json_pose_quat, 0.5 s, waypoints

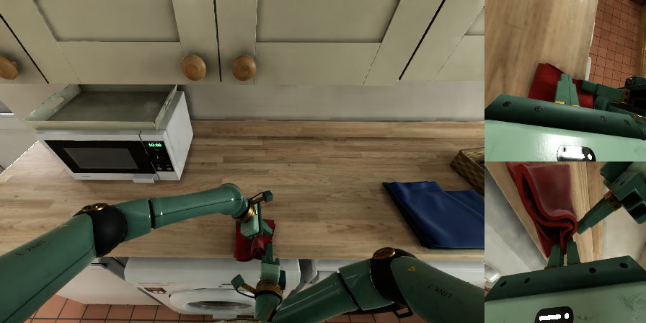R 343 -84 935, 93 -13 -35, 34 -4 94, 7. L 395 -83 954, -7 -59 -81, -100 1 8, 0. Base. Head 0 46. Camera 99 0 1584, 70 0 -72, 0 -100 0
{"right": {"position": [0.343, -0.084, 0.935], "rotation": [0.432, 0.617, 0.541, 0.374], "gripper": 0.007}, "left": {"position": [0.395, -0.083, 0.954], "rotation": [0.245, 0.679, -0.666, 0.189], "gripper": 0.000}, "base": [0.000, 0.000, 0.000], "head": [0.001, 0.799]}

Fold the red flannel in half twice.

{"right": {"position": [0.343, -0.084, 0.934], "rotation": [0.433, 0.617, 0.540, 0.374], "gripper": 0.004}, "left": {"position": [0.393, -0.080, 0.942]}}
